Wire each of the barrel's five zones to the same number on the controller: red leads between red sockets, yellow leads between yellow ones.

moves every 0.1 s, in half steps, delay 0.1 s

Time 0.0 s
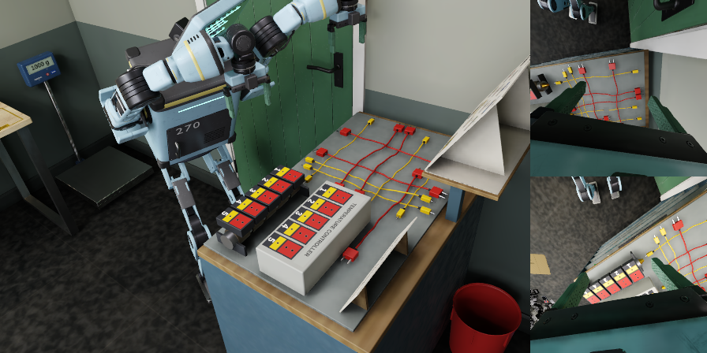C537 R472664548500600500588500548110e399628531 L554651618500600500588500548110e489622586

hold
R485502496
R462502490
R435504481
R410506475
R395508471e398504456
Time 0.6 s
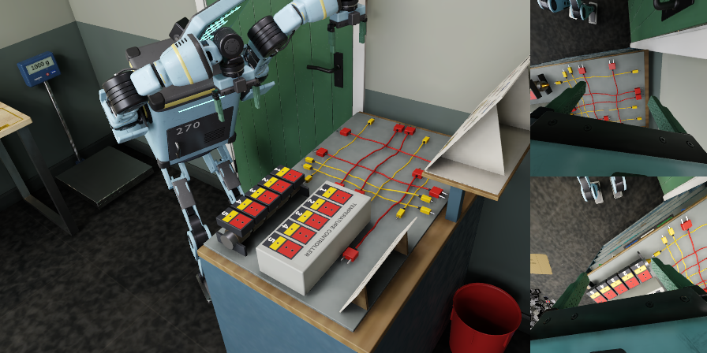C537 R458665545500600500588500548110e386629524 L554651618499600500588501548110e489622586

R386510471e389506460
R383510470e388514466
R382510468e387522473
R382514468e384528481
R382514468e384532490
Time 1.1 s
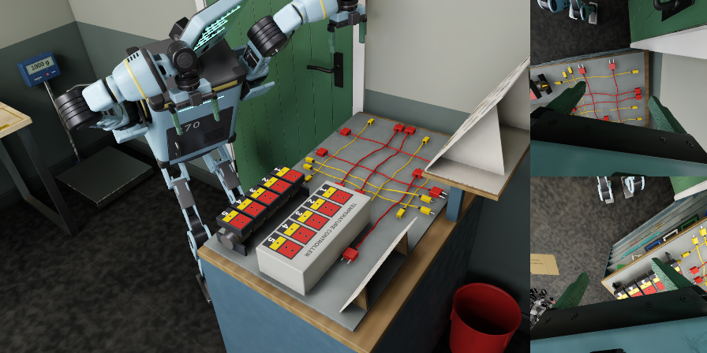C537 R426668536500600500588500548110e354634515 L554651617499600500588501548110e489622586

R381514467e386538498
R382516468e385542507
R382518468e385548516
R384522468e390552525
R387526468e394556534
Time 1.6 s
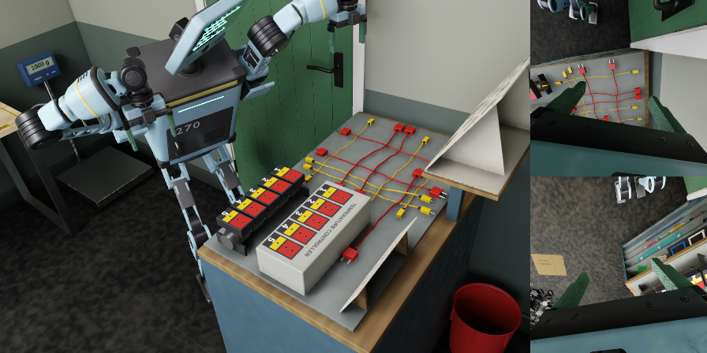C537 R394673527500600500588500548110e322646518 L554651618499600500588501548110e489622586

R385528469e397560544
R392526470e408556549
R405524475
R428520480
R451514486
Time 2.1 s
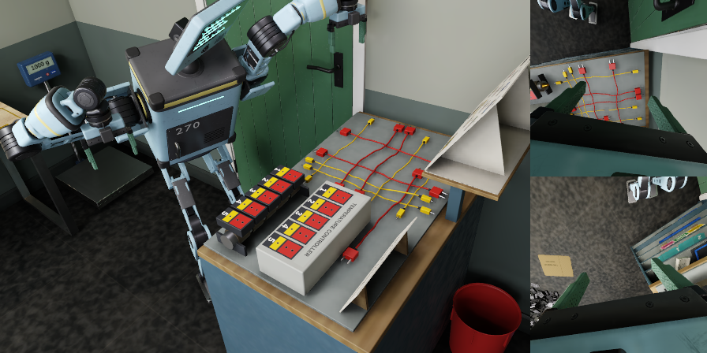C537 R367680520500600501588500548110e299661531 L554651618500600500588501548110e489622586

R474508493e479506521
R492502497e494494510
Re500498500
hold
hold
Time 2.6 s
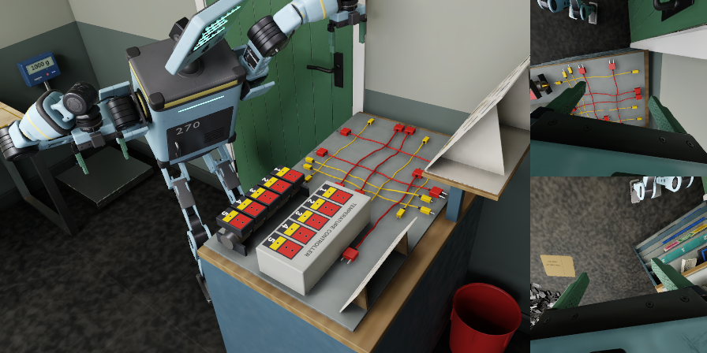C537 R363681519500600501588500548110e296662533 L554651618500600500588500548110e489622586

hold
R500494500 L500494500e506506495
R500480500e499482503 L499480503e517508489
R500464500497500499500e499466503 L499464503e522500489
R499450503e501458502 L499452503497500499500e522488494
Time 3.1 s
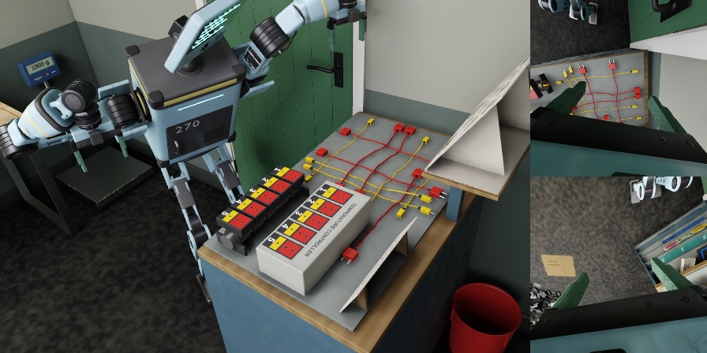C537 R363677519500600500588500548110e297658533 L554647618500600500588500548110e492623585

R499446503e503454501 L498446501e520480499
R500454500e501456502 L498454501e512476501
R500460500e499460503 L500462500e505472502
R500462500e499460503 L500462500e503466505
R500462500e500460504 L502460499e499462507
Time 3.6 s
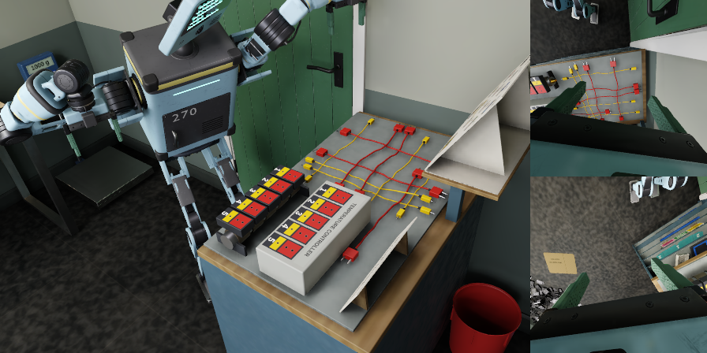C537 R363664520500600499588500548110e297646534 L554634618500600499588501548110e495615585

R499468498e498462505 L502468499e495464504
R501484497e496470506 L503486496503500501500e494476501
R501500497503500501500 L502500495e496494497
hold
R500500500 L499500498
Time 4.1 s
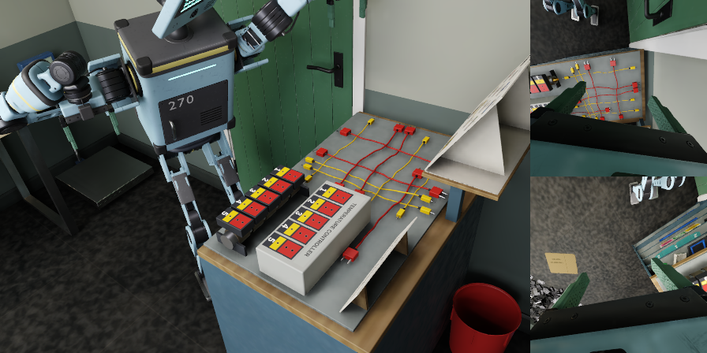C537 R363660519499600501588500548110e296640535 L554630617499600500588500548110e494611585

hold
hold
B502499500
B509494501
B520487503
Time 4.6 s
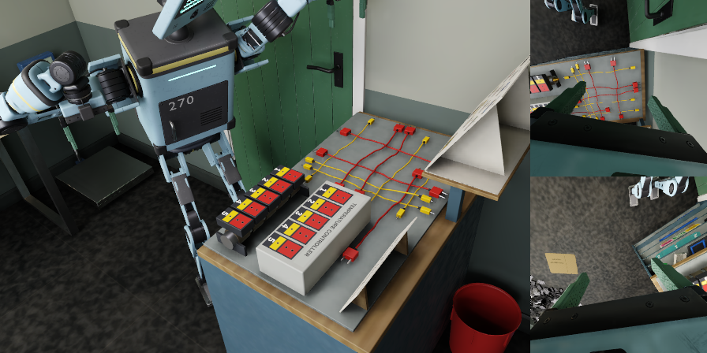C537 R363659518499600500588500548110e297640533 L554630617500600500588501548110e494611584

B531481504
B540475505
B546471506
B550469507
B552468507
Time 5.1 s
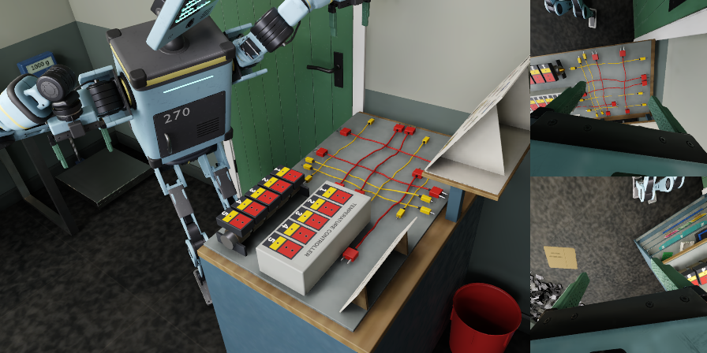C537 R364660494500600500587500550110e297640512 L553630596500600500587500549110e493611566

B551468506
B548469506
B543473506
B536478505
B527483503
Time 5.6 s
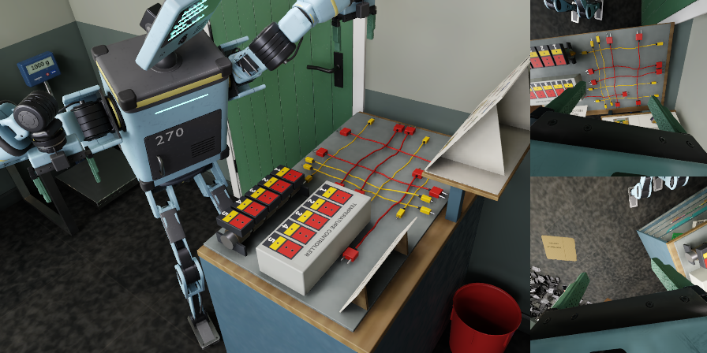C537 R366660459500600501585500552110e299640472 L552630565500600500586500552110e493611531

B516490502
hold
hold
hold
L501500502
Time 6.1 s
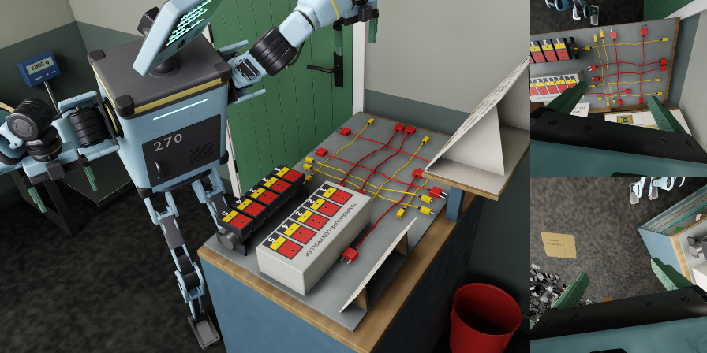C537 R366659455500600500585500553110e299640467 L552630563500600500585500552110e493611527

hold
hold
hold
hold
hold
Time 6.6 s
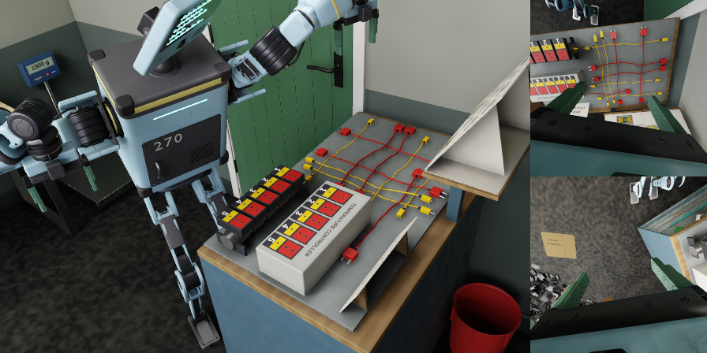C537 R366660455500600500585500552110e299640467 L552630562500600500585500552110e493610527

hold
hold
L501500502
L503500503499496498500
L507500506498492496500
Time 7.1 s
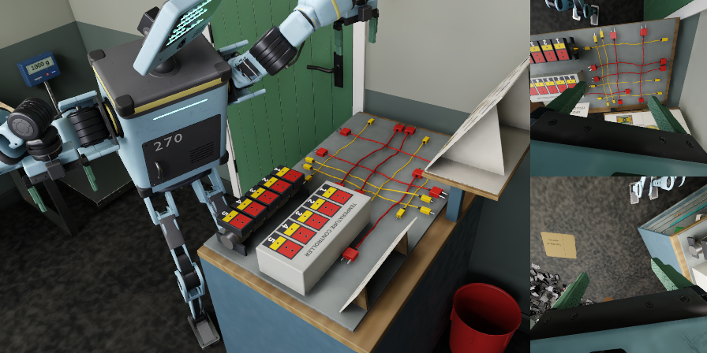C537 R366660455500600500585500552110e299640467 L552630562500600500585500553110e494611527

L510500509498488494500e512506502
L514500512497484493500e516510502
L516500517496480491500e519510503
L519498520494476487500e520514502
L523496523494474485500e526516504
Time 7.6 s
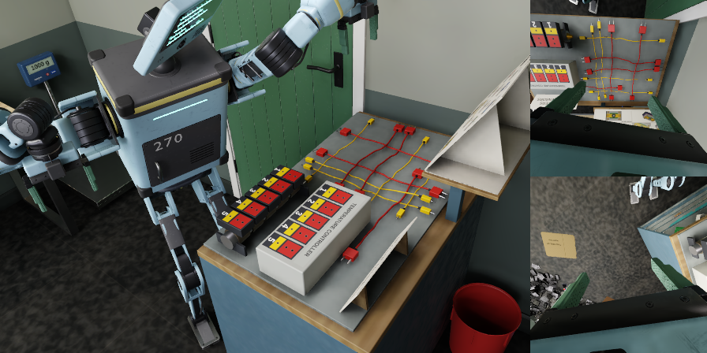C537 R366659455500600500585500552110e299640467 L556629566509600497574495567110e498613528

L524496525493470483500e528518505
L525490528492466482500e529518507
L529488533493464479500e529520507
L531484537492462475500e535522511
L530478539491460473500e534528509
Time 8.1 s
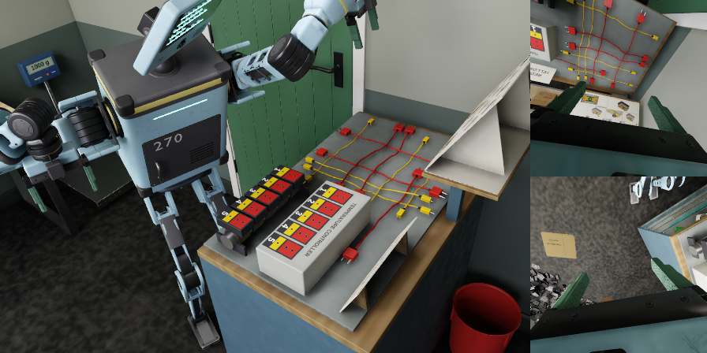C537 R366660455500600500585500552110e299640467 L564627575529596496547489587110e506619530

L530474539491460469500e536526513
L529466542492460466500e539530514
L527458543491458463500e539532516
L524452540492460460500e541540519
L519442535492462456500e542542521
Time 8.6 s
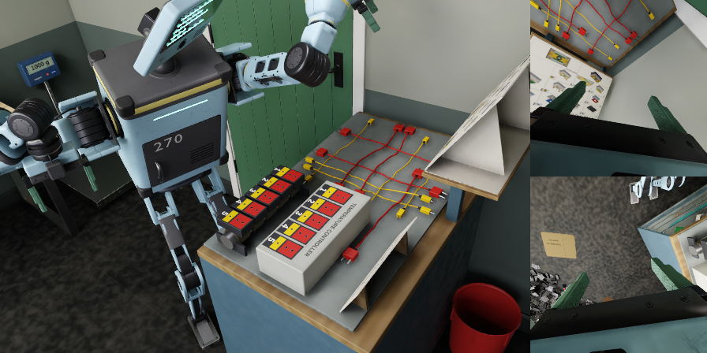C537 R366660455499600501585500552110e299640467 L572616586559581506506489599110e517628534

L513434531492464451500e538540523
L509430522493468449500e539546525
L504420509496474445500e542548532
L498416494498480444500e539544535
L490416476500488444500e538548538
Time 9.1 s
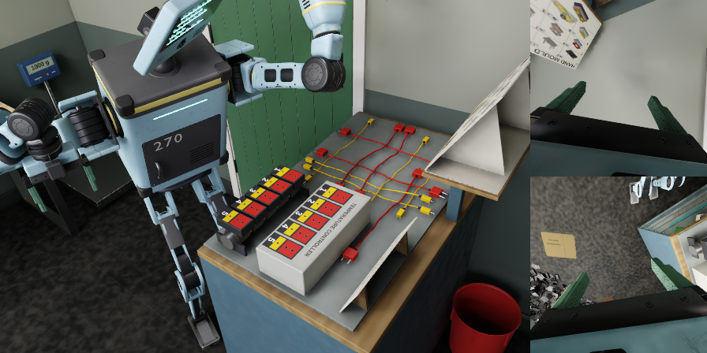C537 R366660455500600500585500552110e299640467 L574598591585548522476498597110e526637540

L483418455502496443500e538550543
L480426433505504446500e534548544
L477436412508512449500e531546548
L476448397513520453500e533542556
L478464392514528461500e529530557
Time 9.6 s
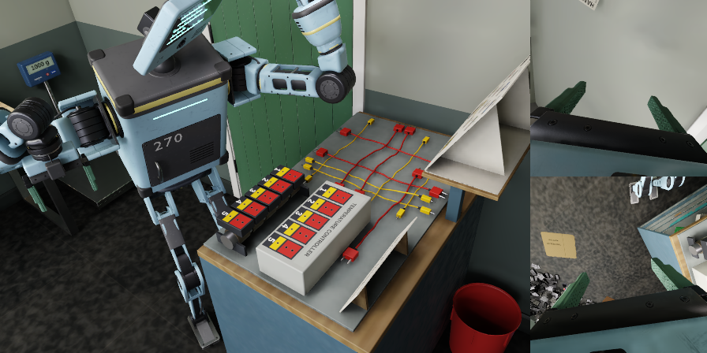C537 R366660455500600500585500552110e299640467 L568577573598500520480506598110e536650552

L483476394516532471500e526520556
L489488403517534480500e523508560
L494500409517536488500e522502560
L498514414517536495500e520498561
L502530414518536501500e517496565
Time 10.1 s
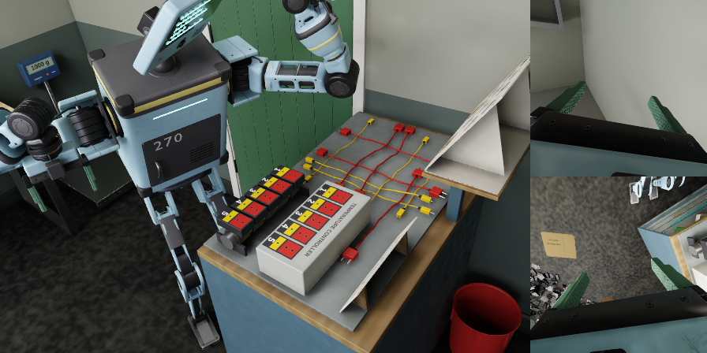C537 R366660455500600500585500552110e299640467 L564574545597478488511493599110e543654568

L507548414517536508500e513500562
L512564416515536515500e511502561
L515586419515534524500e508506560
L514600426512532532500e506504560
L513614438510530539500e503502562
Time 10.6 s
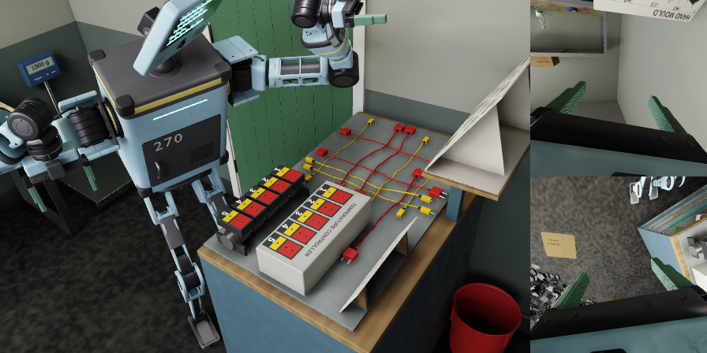C537 R366660455500600500585500552110e299640467 L567595520588499452547484587110e546654588

L510626448509528546500e500506556
L506628463506522550500e498504557
L500636474507516556500e497502558
L493632490506512559500e494498557
L487630501504506561500e492496553
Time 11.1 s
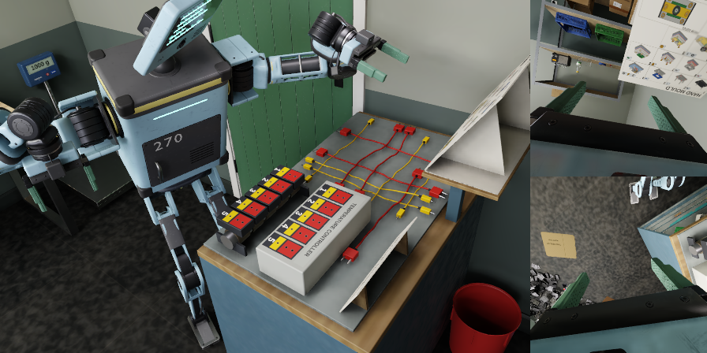C537 R366659455500600500585500552110e299640467 L568628510570537439564504576110e546656601

L481628512503500564500e491498550
L476618521502494566500e489490550
L472612527504490566500e488490549
L471598534503484564500e487492547
L466590538503480564500e487492545
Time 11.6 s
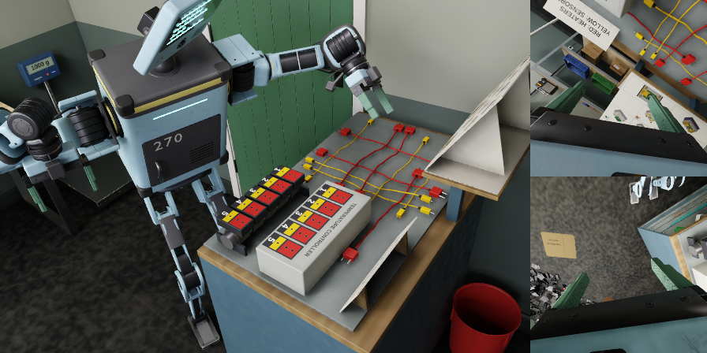C537 R366660455500600500585500552110e299640467 L562661516538573443547538580110e543654615

L465580539503478564500
L465568541503474562500
L465558541503470558500
L466550538504470555500
L468542538503470553500
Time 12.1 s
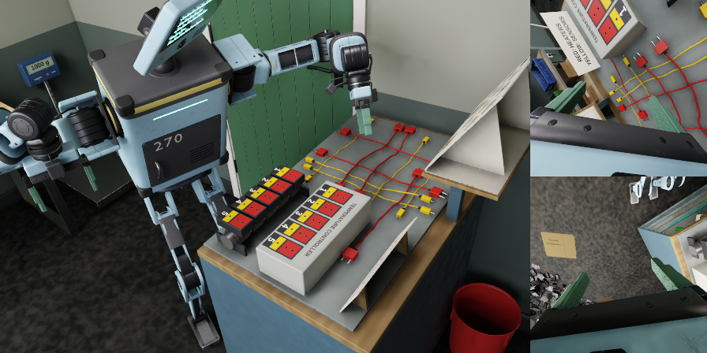C537 R366660455500600500585500552110e299640467 L552682528501587450493550587110e538651629

L472534536504468550500
L475526533505468548500
L477522527504468544500
L481516526502470540500
L484512524503472538500
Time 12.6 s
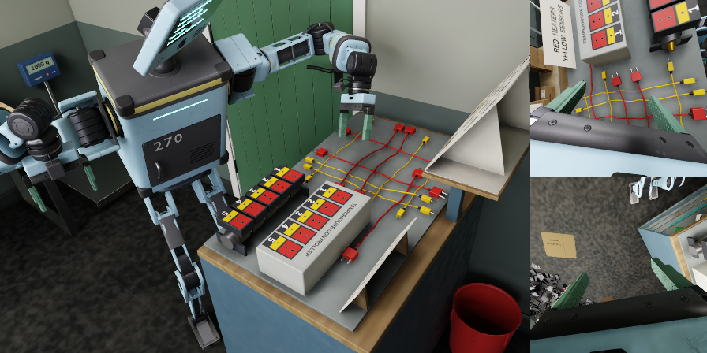C537 R366660455500600500585500552110e299640467 L545689536480584450451535580110e534647636

L487508521504472535500e488496518
L490506517504474531500
L494504516503476527500
L493504514502480525500
L495502513502482521500
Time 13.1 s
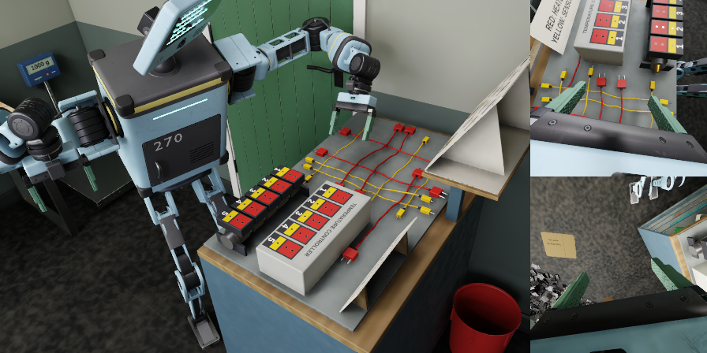C537 R366660455500600500585500552110e299640467 L542691541467577445423512563110e530645642

L496502511503484518500
L497502508502486514500
L500500504500490511500
L500500504501494508500
hold
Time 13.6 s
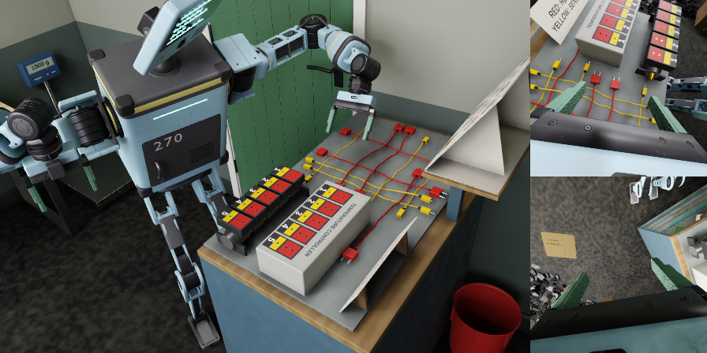C537 R366660455500600500585500552110e299640467 L542691543464574443416501554110e529643644

hold
hold
L492514491500500500460
L482530477500500500460
L472546466498500501460
L467558460498500501460
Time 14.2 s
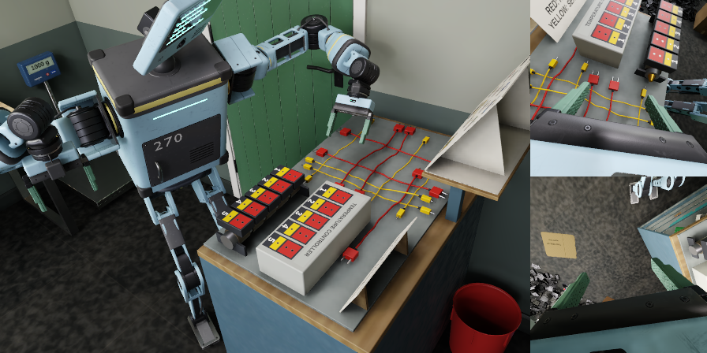C537 R366660455500600500585500552110e299640467 L540694541464573443415500553091e530644643

L464566457500500500471
L465570459500500500500
L475564472
L487554486
L496542495
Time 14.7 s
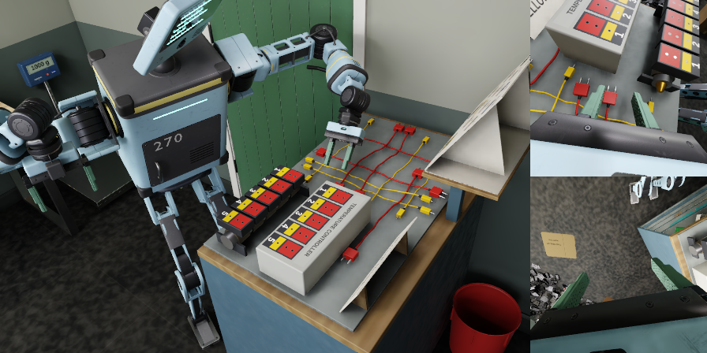C537 R366660455500600500585500552110e299640467 L531713530463573442416500554048e536651634

L499530498
L500516500
hold
hold
hold
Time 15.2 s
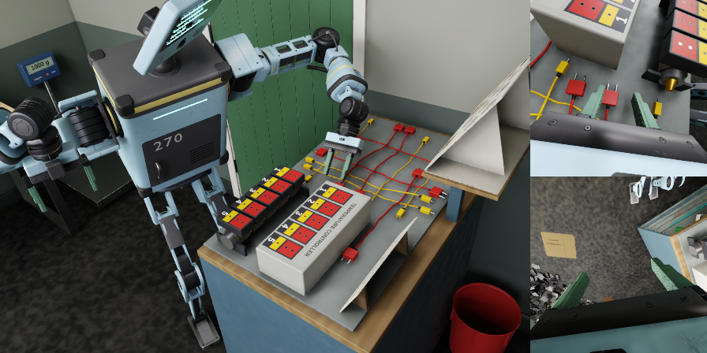C537 R366660455500600500585500552110e299640467 L530719530463573442415500553048e536653633

hold
L511512495501498497500
L518524492503498497500
L514534492504498498500
L509536496504498498500
L504530498
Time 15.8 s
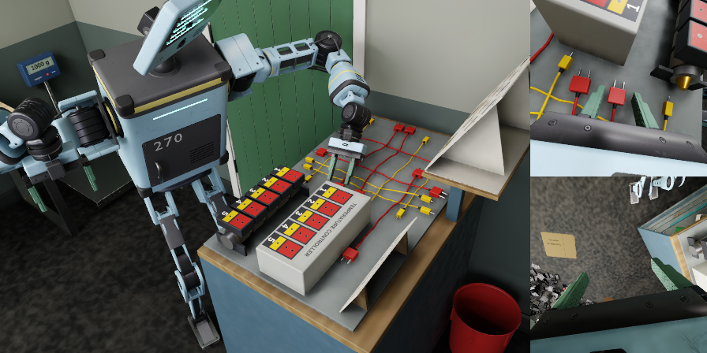C537 R366660455500600500585500552110e299640467 L533726528465575443415500552048e538656629

L500522500
L500512500
L500504500
hold
L500500500500500500470
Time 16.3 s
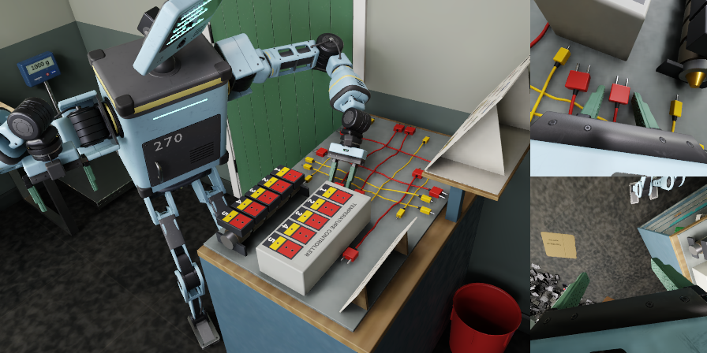C537 R366660455500600500585500552110e299640467 L534729528466575443415500552048e538657629

hold
hold
hold
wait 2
L500494500
L500488500
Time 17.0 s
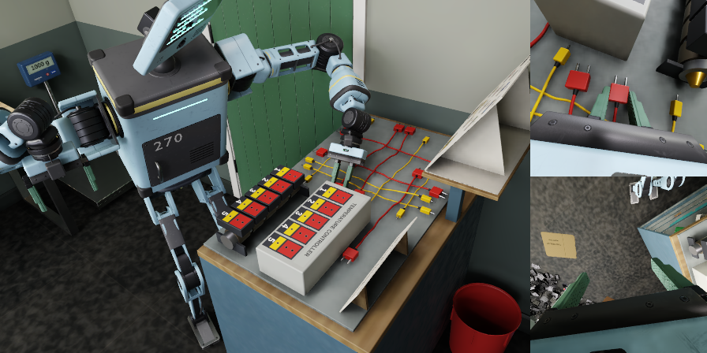C537 R366660455500600500585500552110e299640467 L534728528466575444415500552031e538657629

L502476506502504499500
L507468510503508497500
L515460520508514494500
L522456530512520493500
L529454542517528488500
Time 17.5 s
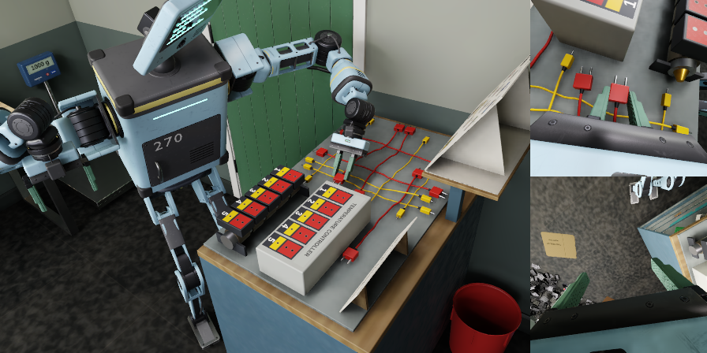C537 R366660455500600500585500552110e299640467 L536720532464579450419501559031e538654630

L535454550519536483500
L540452559521542478500
L544454562521544473500
L545454564520546470500
L545454565521546467500
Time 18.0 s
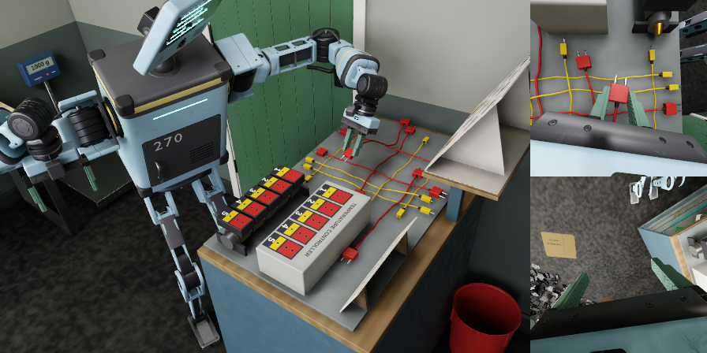C537 R366660455500600500585500552110e299640467 L546707547468592478446501584031e537652631

L545452565517544464500
L545454564514544461500
L545454564511546460500
L545454564509546459500e471478545
L545452565503544457500e459476557
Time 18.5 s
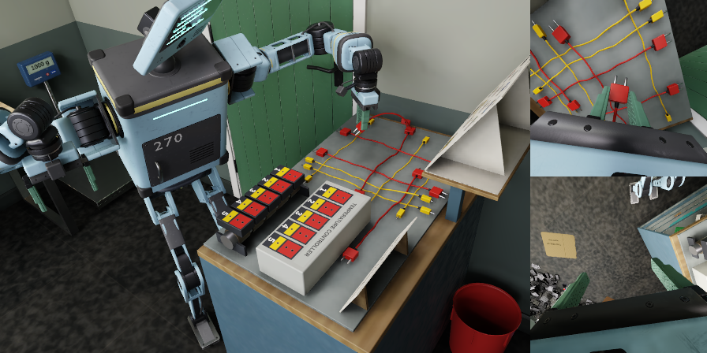C537 R366660455500600500585500552110e299640467 L559694565499600499487501599031e534647636

L543454564499544457500
L543454564496544456500
L542454562493544457500
L540452559489546459500
L536452554485546461500e407504568
